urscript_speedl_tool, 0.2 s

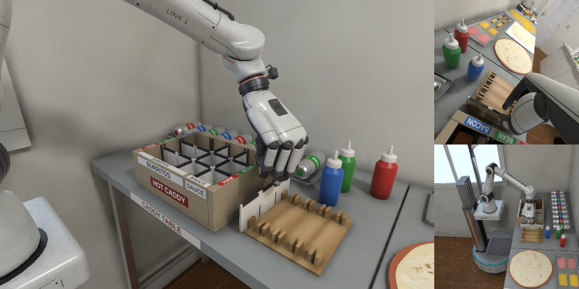R 123 275 509, -13 98 12, 66 17 -74, 3, tips 21 49 176, 22 84 179, 9 62 105, -14 57 94, -30 55 85. Base. Camera 1263, 0 36 93, 100 1 0

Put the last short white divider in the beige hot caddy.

speedl(in_tool([0.000, 0.003, 0.022, 0.00, 0.00, 0.00]), a=5)
rq_move(251)
set_thumb([0.000, 0.000, 0.000])
set_index([0.000, 0.000, 0.000])
set_middle([0.000, 0.000, 0.000])
set_ring([0.000, 0.000, 0.000])
set_little([0.000, 0.000, 0.000])
set_base([0.000, 0.000, 0.00])
